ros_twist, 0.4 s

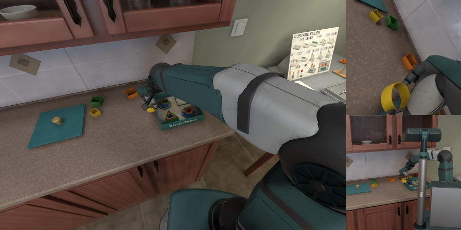R 435 325 990, 13 -10 -99, 61 80 0, 32, tips 15 14 124, 15 78 126, 6 43 71. Base. Head 6 50. Camera 17 181 1426, 64 7 -76, 11 -99 0

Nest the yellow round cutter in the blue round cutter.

twist: {linear: {x: 0.135, y: -0.093, z: -0.002}, angular: {x: 0.00, y: -0.01, z: -0.30}}
gripper: {position: 0.028}
thumb: {thumb_x: 0.000, thumb_y: 0.000, thumb_z: 0.000}
index: {index_x: 0.000, index_y: 0.000, index_z: 0.000}
middle: {middle_x: 0.000, middle_y: 0.000, middle_z: 0.000}
cmd_vel: {linear: {x: 0.000, y: 0.000}, angular: {z: 0.000}}
head: {pan: 0.00, tilt: 0.00}
